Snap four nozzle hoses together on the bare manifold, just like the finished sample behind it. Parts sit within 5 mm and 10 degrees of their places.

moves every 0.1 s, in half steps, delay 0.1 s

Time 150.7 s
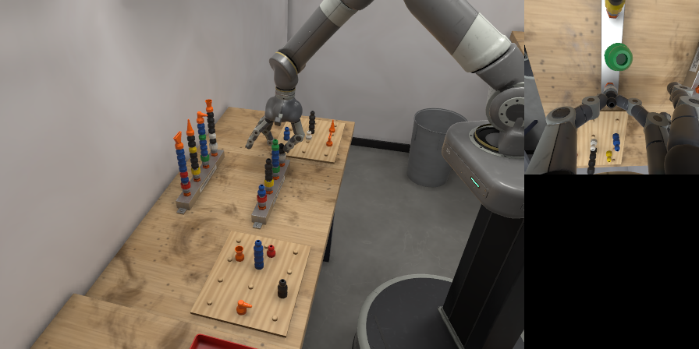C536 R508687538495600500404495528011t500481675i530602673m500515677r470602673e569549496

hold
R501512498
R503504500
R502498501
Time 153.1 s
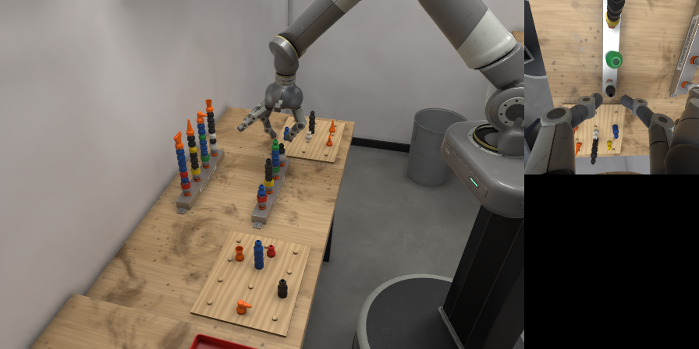C536 R508672536494600501405495529030t500472676i530625657m500526678r470624658e574542492

R493438427498508499500
R492460411498506499500
R491482401500506497500
R489498397501508498500
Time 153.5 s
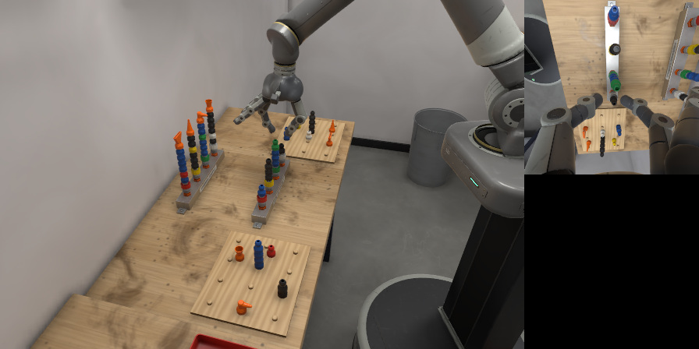C536 R507660519495600501406495534030t500472676i530625657m500526678r470624657e580534482

R489512397500508500500
R490524400498506499500
R490530403500506500500
R490536403500506500500
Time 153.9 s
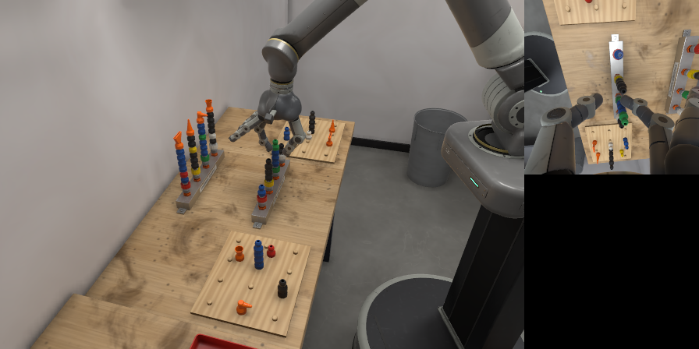C536 R505663499495600501408495539030t500472676i530625657m500526678r470624657e580532471

R492540404500506500500
R492542407500506500500
R491546408500506500500
R492550411500506500500
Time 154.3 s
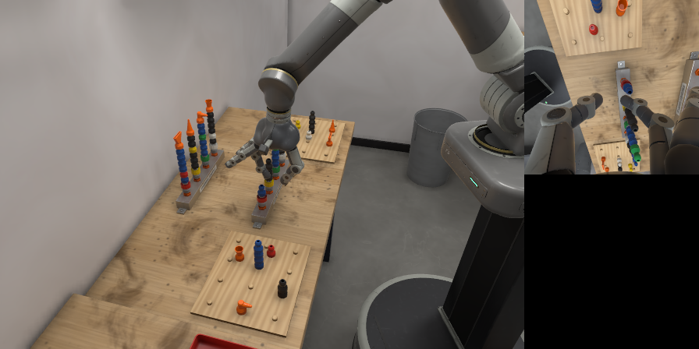C536 R502673475496600502410495544030t500472676i530625657m500526678r470624657e576534462

R491552413499506502500
R491554413499506502500
R493556417500506500500
R494558422500506500500
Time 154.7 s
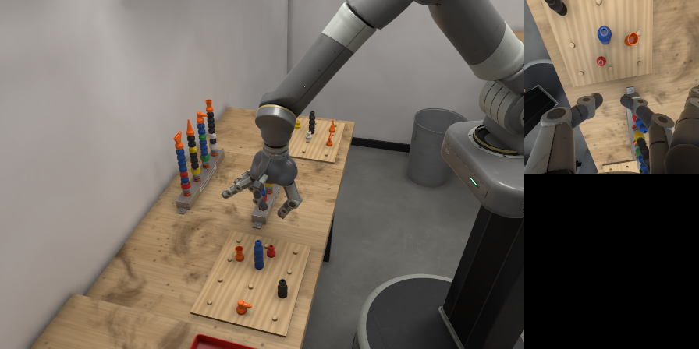C536 R500685456496600503413495549030t500472676i530625657m500526678r470624657e569541451

R495554438499506502500
R497544459
R499532477
hold
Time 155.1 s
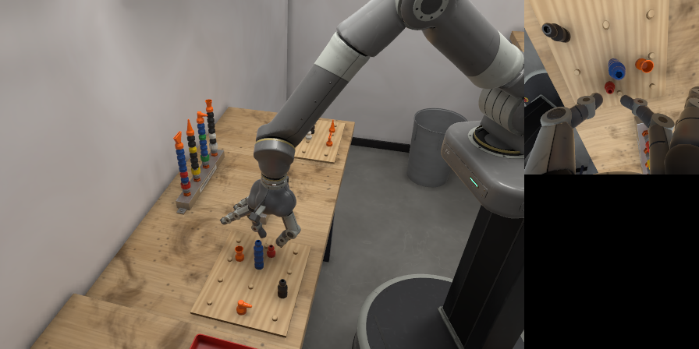C536 R499696444496600503414495552030t500472676i530625657m500526678r470624657e563549443

hold
hold
hold
hold
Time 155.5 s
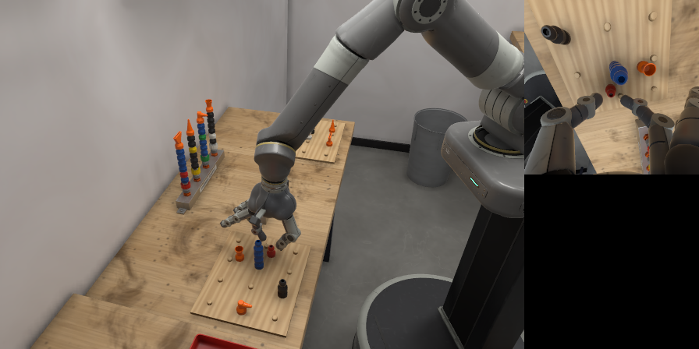C536 R499697443496600502414495551030t500472676i530625657m500526678r470624657e563550442

R500512500
R500522500
R500530500
R500530500500502500500
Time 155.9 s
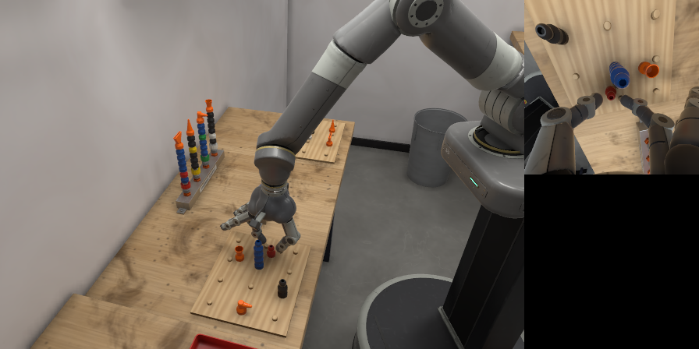C536 R499700443496600502414495551030t500472676i530625657m500526678r470624657e561551442

R500524500
R500516500500500500500
R500508500
hold
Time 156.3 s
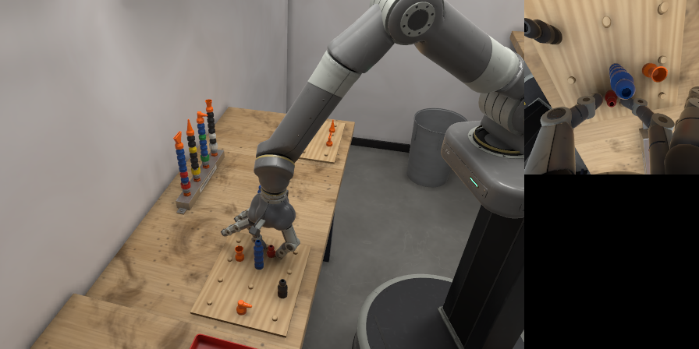C536 R499705443496600502415495552030t500472676i530625657m500526678r470624657e559555442

hold
Rt500505500m500495500
hold
Rt500505500m500495500
Rt500505500m500495500
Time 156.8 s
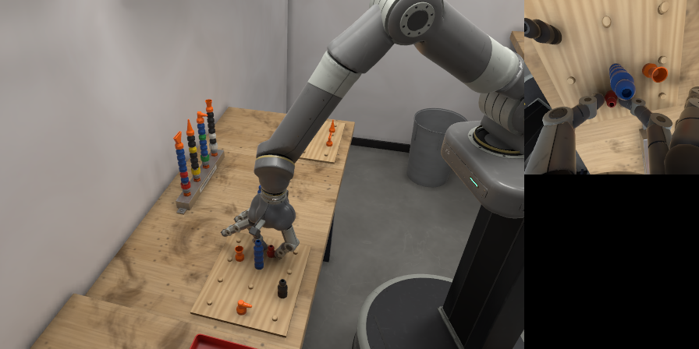C536 R499705443496600502415495552022t500476676i530625657m500522678r470624657e559555442

Rt500505500m500495500
Rt500505500m500495500
Rt500501499m500498499
Rt500503498i500499501m500494497r500498502
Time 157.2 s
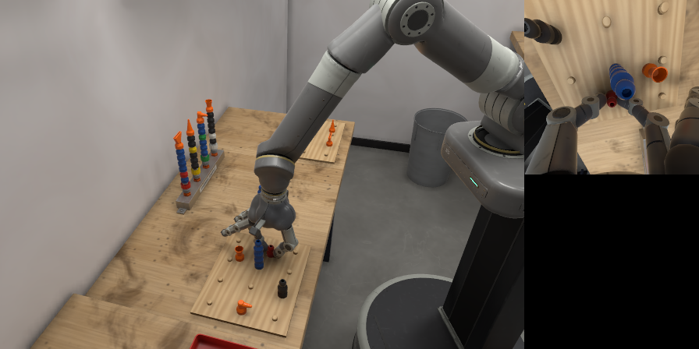C536 R499705443496600502415495552016t500480676i530625657m500519679r470624657e559555442

R502498501t500504498i500496504m500492497r500493506
R500480503t500505498i500494505
R499458509500498500500i500493506r500492506
R495440531500492500500t500505499i500494505m500493498r500492506
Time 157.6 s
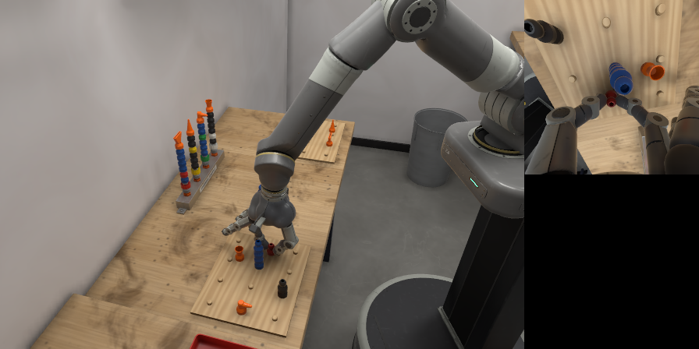C536 R499702444496600502415495552013t500480675i530620661m500516678r470618662e560554442

R491430555500488500500t500506498i500492506m500492497r500492506
R488428572500486500500t500507498m500491497r500492505
R488432582501486498500t500508497i500494504m500490496r500492505
R487438588501484498500i500493505r500492505
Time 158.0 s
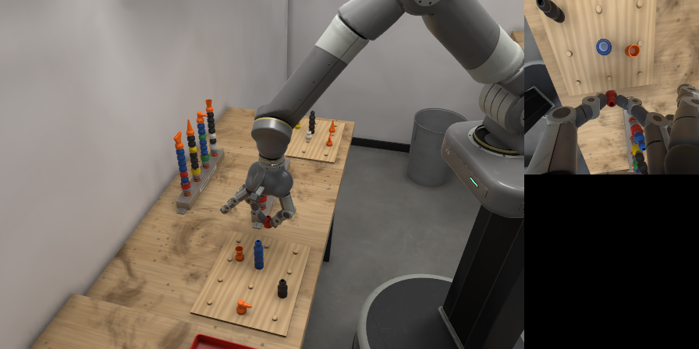C536 R497689454495600502411494545012t500481675i530613667m500516678r470611668e565545450

R484444592498484499500t500507498i500492505r500492505
R486454593498484499500m500489496r500492504
R487464588501486498500i500497502r500495502
R491490565501490498500i500497501r500497501
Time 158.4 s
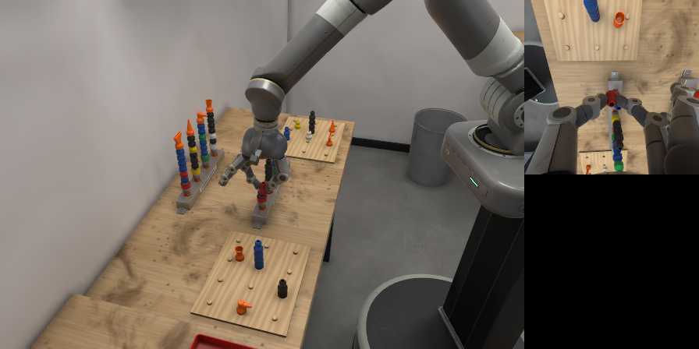C536 R494676474495600501406495533011t500481675i530605672m500516678r470601674e569540462

R495512538500494500500i500497501r500496502
R496514517i500498501
Ri500496502
R501500498
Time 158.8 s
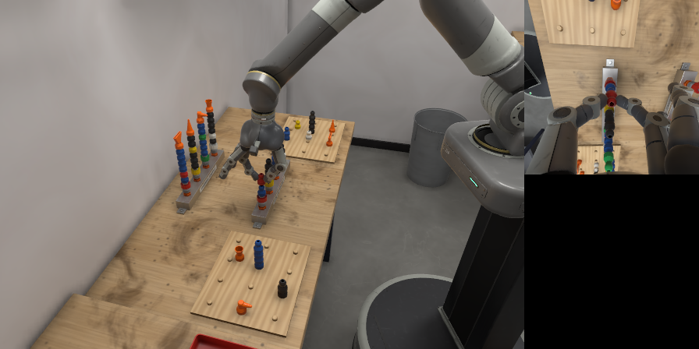C536 R493676484495600501404495528011t500481676i530602673m500516678r470595676e568541468

hold
R500502500
R500506500i500498501
R500512500
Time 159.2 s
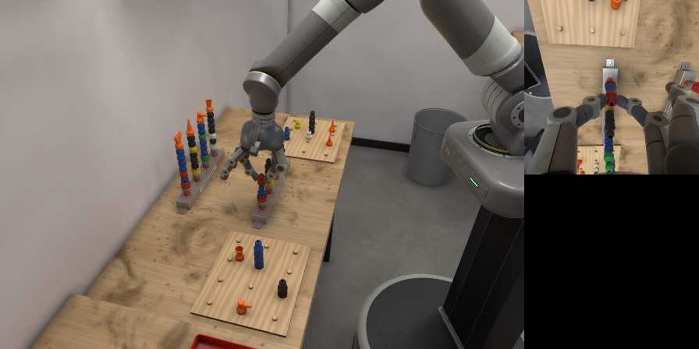C536 R493676484495600501404495528011t500481676i530598675m500516678r470595677e568541468

R500518500
R500520500
R500520500
R500520500
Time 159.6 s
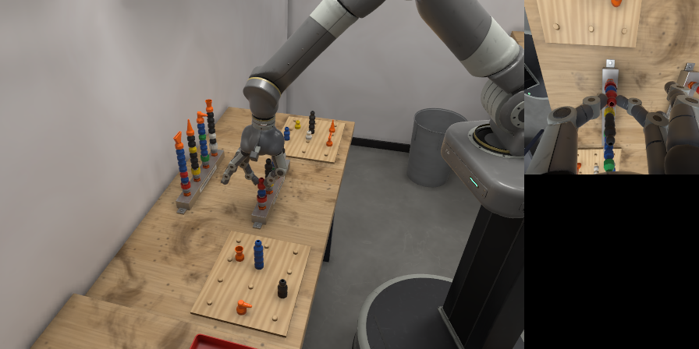C536 R493680484495600501404495528011t500481676i530597676m500516678r470595677e566543468

R500518500
R500522500
R500524500t500503499i500502499m500494498r500504498
R502526501t500504499i500505497r500508496
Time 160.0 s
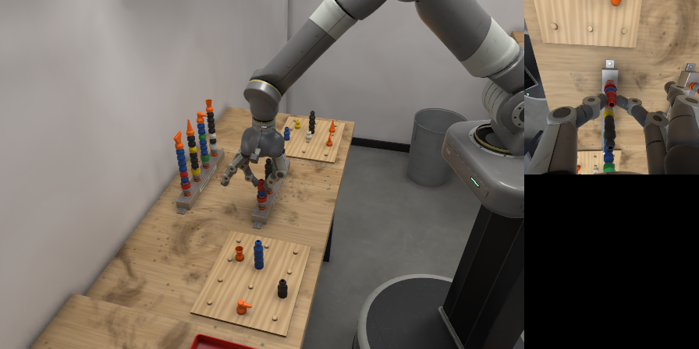C536 R493682484495600501404495528011t500481675i530597676m500516677r470595677e565544468

Ri500507496r500510495
Ri500507496r500508495
Ri500506497r500506497
hold
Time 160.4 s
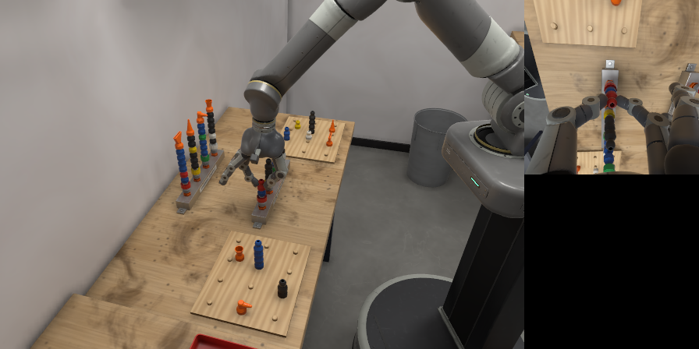C536 R493682484495600501404494528012t500481675i530604672m500516677r470604672e565544468

hold
R500512500
R500504500i500501499r500501499
R502498501
R502494501
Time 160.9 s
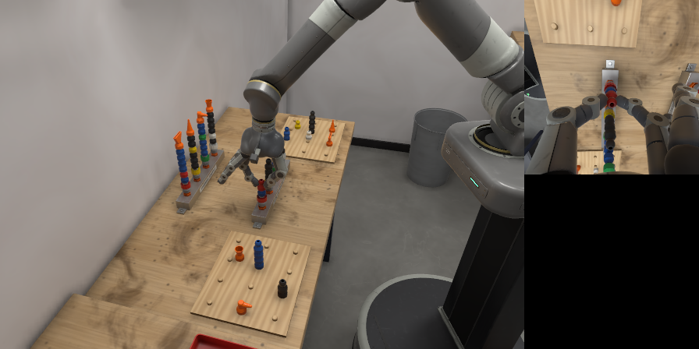C536 R493681484495600501404495528012t500481675i530607670m500516677r470607670e566544468

hold
Rt500505498i500498501m500491497r500498501
Ri500496502m500490496r500495503
Rt500506498i500494503m500488496r500494503
Rt500505498m500491497
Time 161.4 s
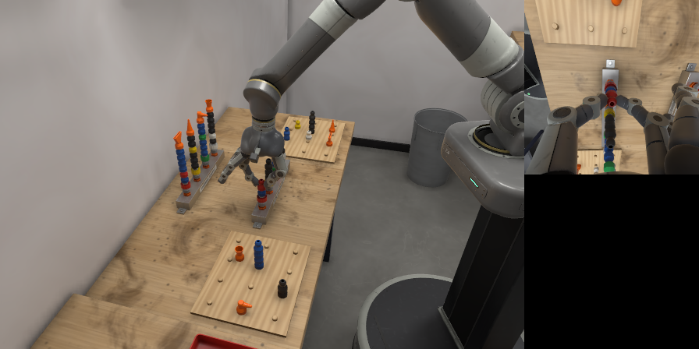C536 R493681484495600501404495528012t500482675i530605671m500517678r470605671e566543468

R500500500t500502499i500501500m500497499r500501499
R500502500t500499500i500504498m500501500r500505498
Rt500498500m500503500
Rt500496500m500504500
Rt500495500m500505500
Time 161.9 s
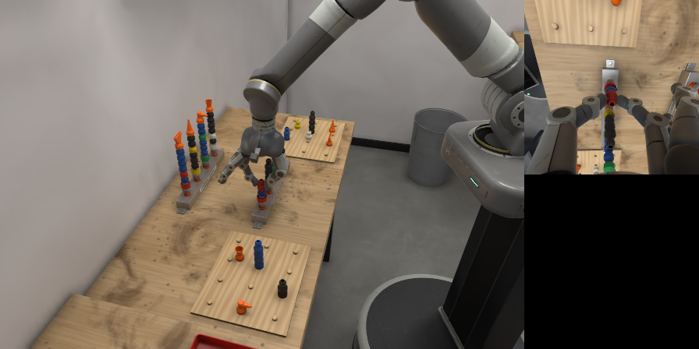C536 R493681484495600501404495528014t500480676i530606671m500518678r470607670e566544468

Rt500492500i500509494m500506500r500508494
Rt500494500i500513491m500505500r500510492
Ri500514490r500511491
R502486501i500511492r500511492
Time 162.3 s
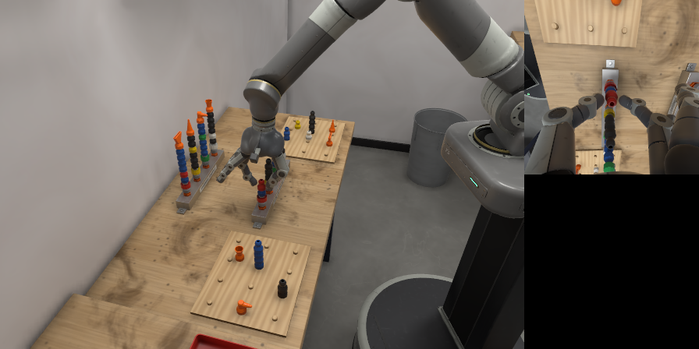C536 R493681484495600501404495528024t500475676i530610668m500523678r470610668e566544468

R502462504500498500500r500508494
R505438518i500504497r500506496
R510426541500496500500
R517430566i500501499
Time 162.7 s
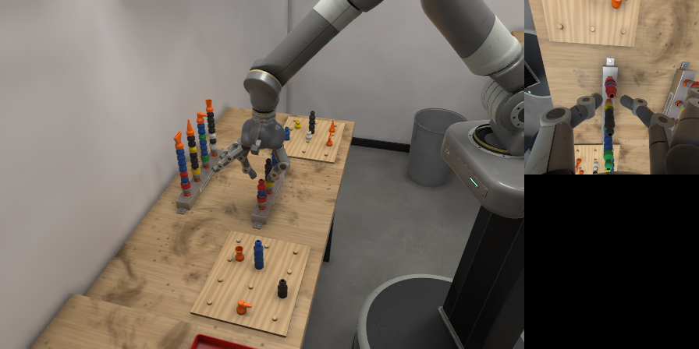C536 R493676485495600501404495528029t500472676i530623658m500525678r470623658e570540468

R523444585501496498500r500501499
R527460597501494498500
R525474603498494499500i500502498
R526484606498494499500
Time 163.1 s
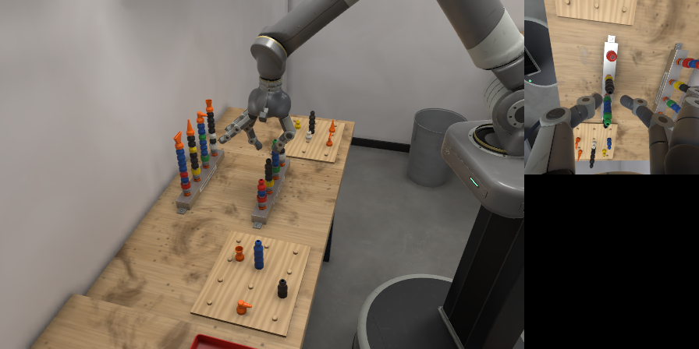C536 R498661503495600502403495524029t500472676i530623659m500525678r470623659e577534475

R528494606501494498500
R528498606500494500500
R528502606500494500500i500503497
R527508607500496500500
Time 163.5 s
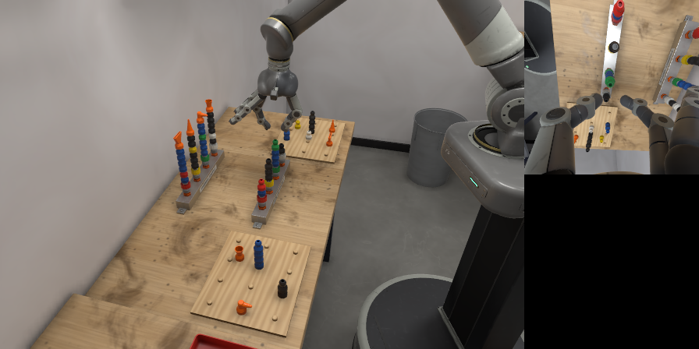C536 R504659527495600500402495519029t500472676i530623659m500525678r470623658e580535486

R528514606500496500500
R527514604502494501500
R528518606502494501500
R528522603500494500500
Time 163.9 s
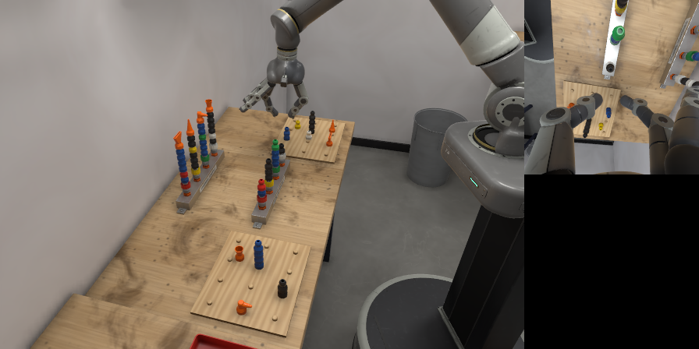C536 R511661550495600500401495514029t500472676i530622659m500525678r470623658e580540498

R528526603500494500500
R528528603502494501500
R527532600502496501500
R526538599503496500500
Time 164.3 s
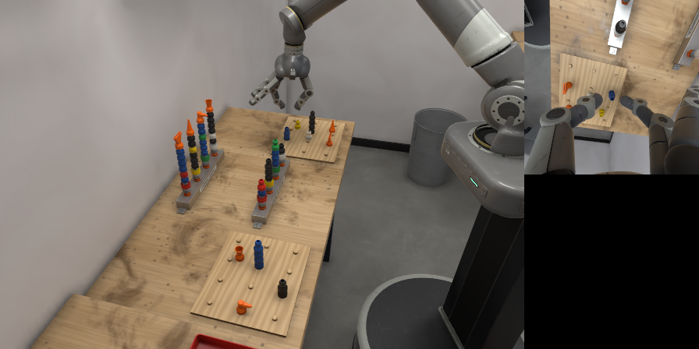C536 R517667573495600499401495510029t500472676i530622659m500525678r470623658e579549511

R524544598503494500500
R524550595502494501500
R524556591502496501500
R522566577502496501500
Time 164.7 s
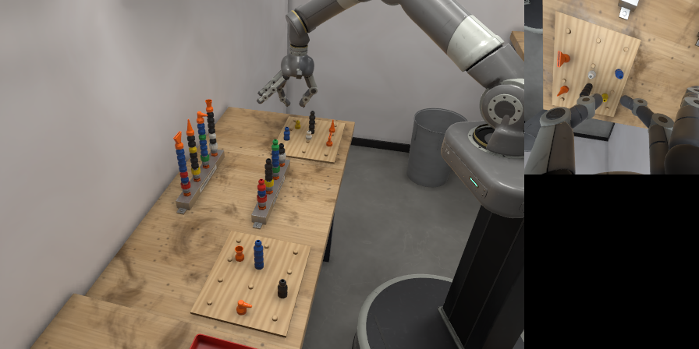C536 R523676595496600500400496505029t500472676i530622659m500525678r470623658e579563525

R516578558502496501500
R509574536502496501500
R502560514
R499536502
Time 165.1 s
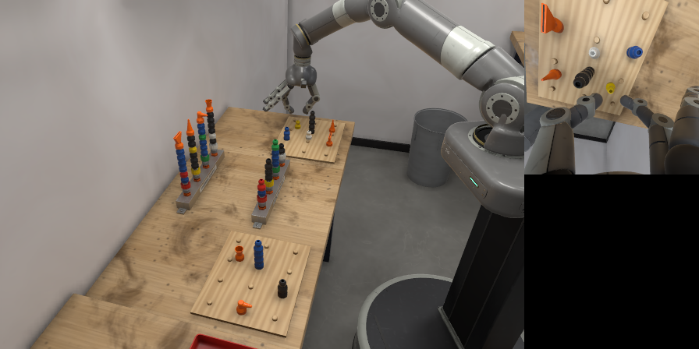C536 R527692608496600499400496502029t500472676i530622659m500525678r470623658e580580535

R498516496
hold
hold
R500500500
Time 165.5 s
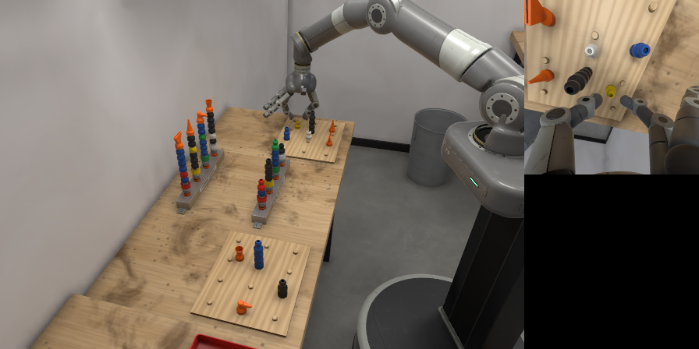C536 R527697608495600500400495502029t500472676i530622659m500525678r470623658e579582536

R500510500
R500520500
R500528500
R500530500
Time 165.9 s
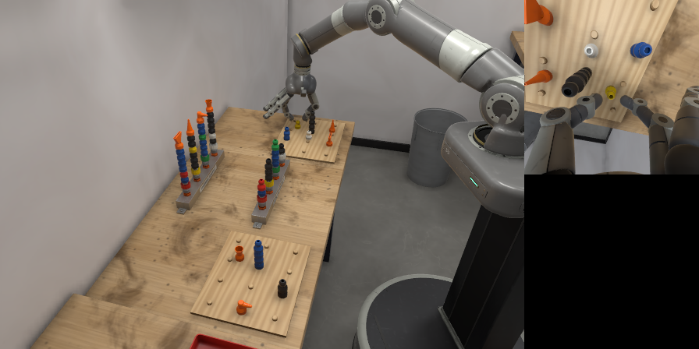C536 R527699609495600500400495502029t500472676i530622659m500525678r470623658e579584536

R500524500
R500516500
R500508500
hold
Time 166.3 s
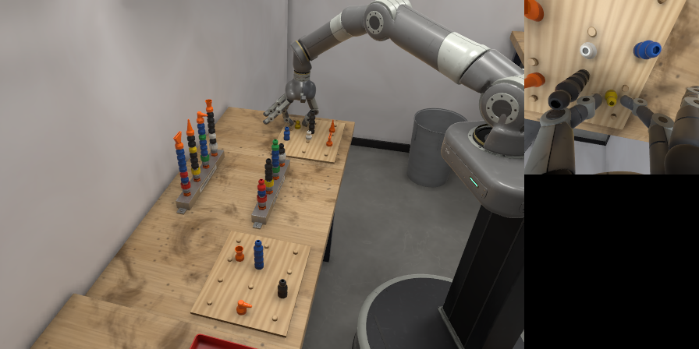C536 R527704609495600500400495502029t500472676i530622659m500525678r470623658e578587537

hold
Rt500504500i500502498m500496500
Rm500495500
Rt500504500
Rt500504500i500503497m500495500
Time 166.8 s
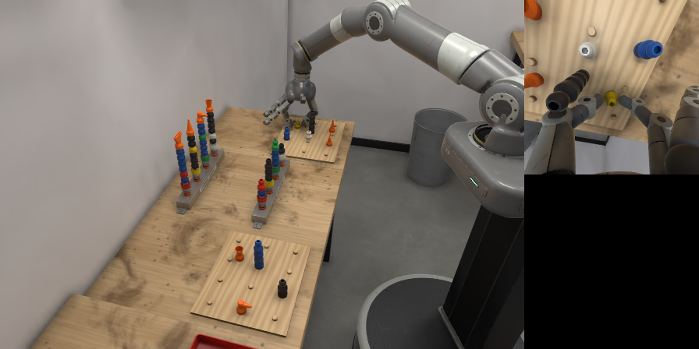C536 R527705609495600500400495502023t500475676i530622660m500522678r470623658e578588537

Rt500504500m500495500
Rt500504500m500495500
Rt500504500m500495500
Rt500501500m500498499
Rt500503498i500502498m500494497r500499500
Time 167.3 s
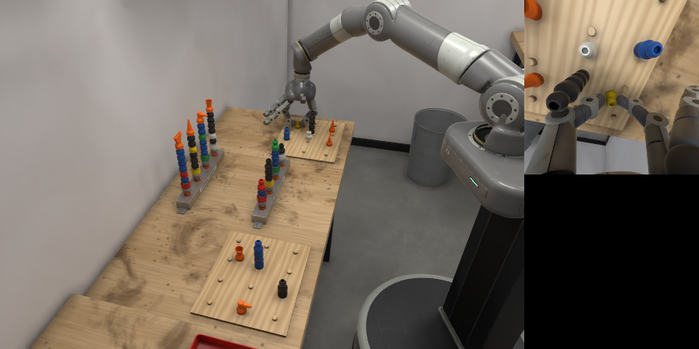C536 R527705609495600500400495502016t500478676i530621660m500518678r470623658e578588537

Rt500504498i500499501m500493497r500497503
R500498500t500505498i500497502m500492497r500495504
R500480500i500497502m500493498r500497503
R500458500i500497502r500497502
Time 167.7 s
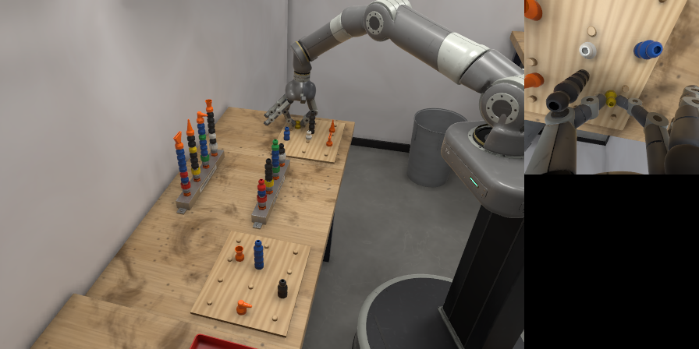C536 R527705609495600500400495502013t500479675i530619662m500516677r470619662e578587537

R499432492500502500500i500494504r500496503
R497416480t500505499i500493505m500493498r500497502
R489410463500504500500t500506498i500492505m500492497r500499500
R485416445500506500500t500507498i500492505m500490497r500500499
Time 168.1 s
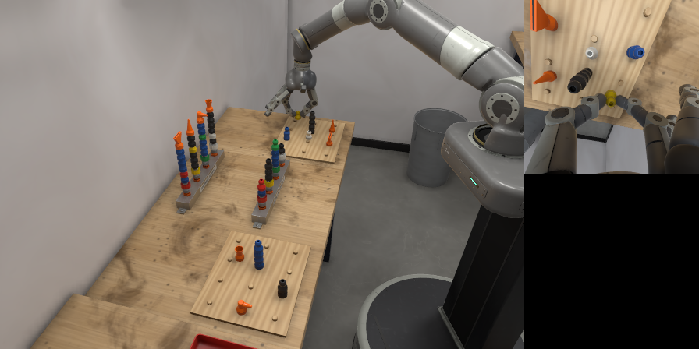C536 R526694608495600500400495503013t500479675i530614665m500516678r470612667e579577534

R482426429498506499500i500492505m500489496r500500499
R480434417498506499500t500507498i500492505r500501499
R476444412498506499500i500492505r500502499
R476452409498506499500
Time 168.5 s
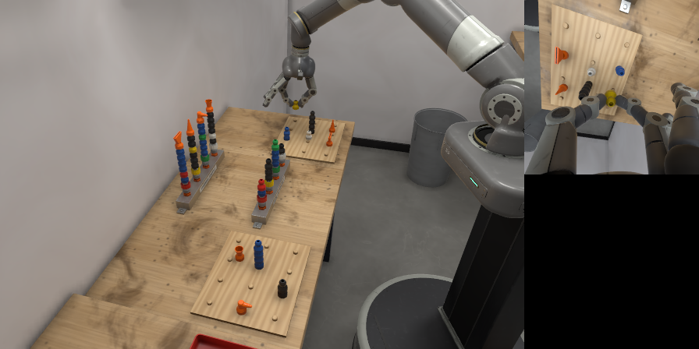C536 R522674592494600501400494507012t500480675i530604672m500515678r470605672e580559523

R476460405498506499500
R476464402498506499500
R474468401498506499500
R474472401498506499500
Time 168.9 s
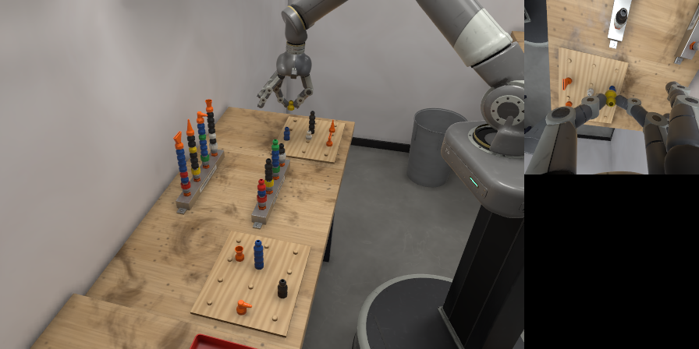C536 R517665572494600501401494512012t500480676i530599675m500515678r470608671e580547509

R474478401498506499500
R474480398498508499500
R474484398498506499500
R474488398498506499500
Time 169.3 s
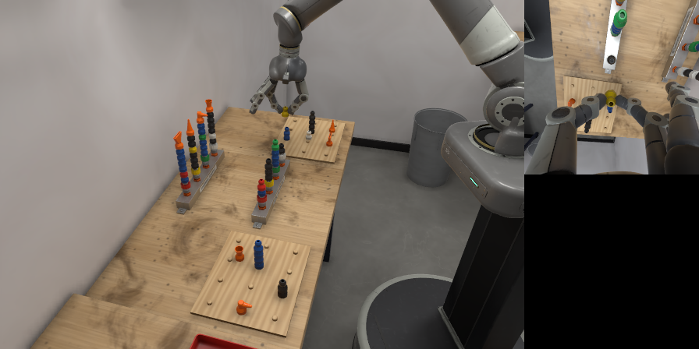C536 R511660550495600501402495518012t500480676i530598675m500515678r470608670e580539496

R474492398500506500500
R474494398500506500500
R474500398498506499500
R473506400498506499500
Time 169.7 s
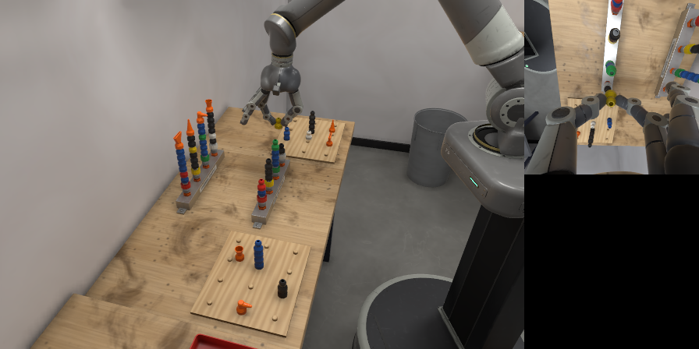C536 R505658527495600502403495522012t500480676i530598675m500515678r470608670e580534485

R475518404498506499500
R479526415500506500500
R486534444
R492536473497502500500
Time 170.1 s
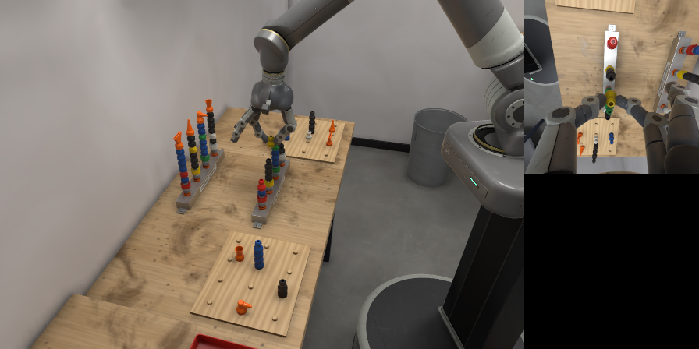C536 R500660508496600501404495526012t500480676i530598675m500515678r470608670e577534476

R497522490
hold
hold
R500500500502500501500
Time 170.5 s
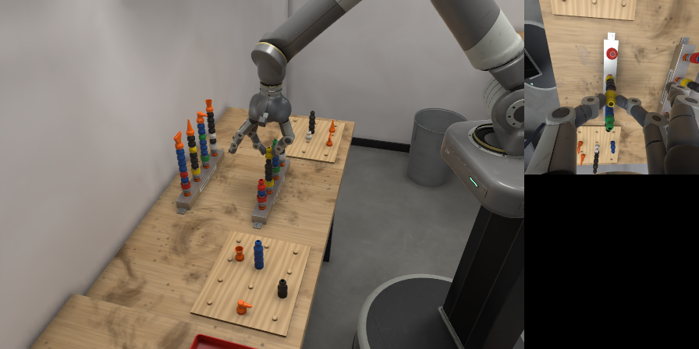C536 R498666502496600501404496528012t500480676i530598675m500515678r470608670e575536475

hold
hold
R499504502
R498510503
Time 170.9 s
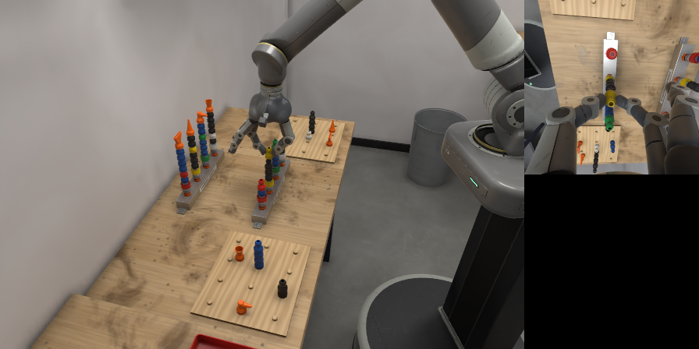C536 R498666502495600501404495528012t500480676i530598675m500515678r470608670e575536475

R498518503
R499520502
R500520500
R501520498
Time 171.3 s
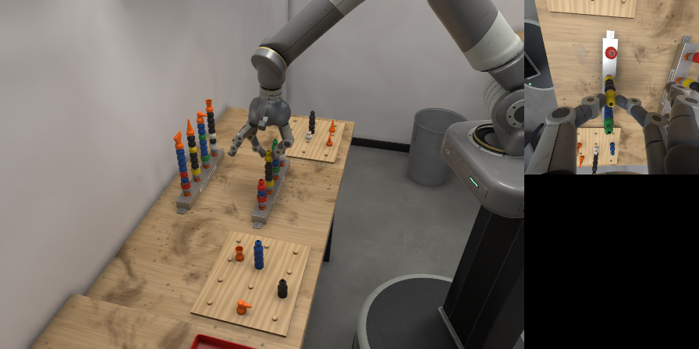C536 R498669503495600501404495528012t500480676i530598675m500515678r470608670e573538476

R500518500
R500520500t500504499i500501499m500495499r500501499
R500522500i500503498r500504497
R500524500i500506496m500494498r500505496
